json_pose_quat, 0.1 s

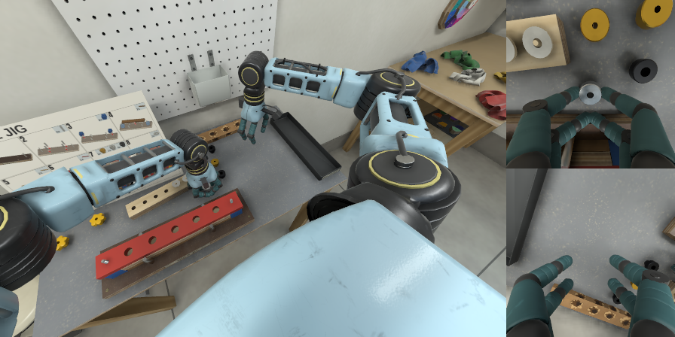R 463 -352 121, 0 0 -100, -31 95 0, 47, tips 19 -31 131, 19 32 131, -19 32 131, -19 -33 131. L 426 -117 32, 0 0 -100, -22 -98 0, 23, tips 19 19 130, 19 -20 131, -19 -6 126, -19 5 126. Base. Camera 109 -49 576, 43 -37 -82, -64 -76 0
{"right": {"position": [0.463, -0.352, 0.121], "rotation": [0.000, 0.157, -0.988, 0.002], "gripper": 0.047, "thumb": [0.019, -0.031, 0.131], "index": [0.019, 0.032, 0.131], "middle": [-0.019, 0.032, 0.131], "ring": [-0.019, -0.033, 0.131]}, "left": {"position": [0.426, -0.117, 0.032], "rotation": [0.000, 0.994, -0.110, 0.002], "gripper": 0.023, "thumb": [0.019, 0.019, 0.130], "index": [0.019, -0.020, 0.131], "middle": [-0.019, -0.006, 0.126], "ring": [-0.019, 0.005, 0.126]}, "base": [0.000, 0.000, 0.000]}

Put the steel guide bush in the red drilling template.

{"right": {"position": [0.470, -0.344, 0.126], "rotation": [-0.003, 0.157, -0.988, 0.005], "gripper": 0.031, "thumb": [0.019, -0.024, 0.130], "index": [0.019, 0.024, 0.131], "middle": [-0.019, 0.024, 0.131], "ring": [-0.019, -0.025, 0.131]}, "left": {"position": [0.419, -0.096, 0.071], "gripper": 0.008, "thumb": [0.019, 0.002, 0.124], "index": [0.019, 0.007, 0.119], "middle": [-0.019, 0.005, 0.120], "ring": [-0.019, -0.005, 0.120]}}
